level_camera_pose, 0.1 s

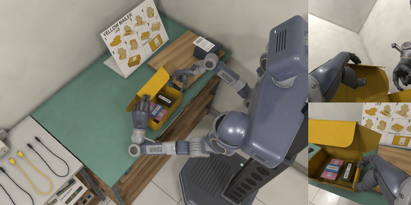R 118 1167 826, -32 81 -49, -75 10 66, 48, tips 8 15 125, 25 77 126, 7 79 125, -10 40 66, -22 39 59. L -31 1090 685, 24 3 97, 9 99 -5, 56, tips 15 -17 125, 22 -84 124, 7 -90 124, -10 -39 64, -21 -39 59. Base. Camera 2039, 0 85 53, 100 0 0
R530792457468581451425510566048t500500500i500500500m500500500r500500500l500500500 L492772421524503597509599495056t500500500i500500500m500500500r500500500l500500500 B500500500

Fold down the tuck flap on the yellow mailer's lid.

R529794456469582451426512566050t507501500i497506500 L490775423525506597514599490045i501507501m499516500r500500501l500500501
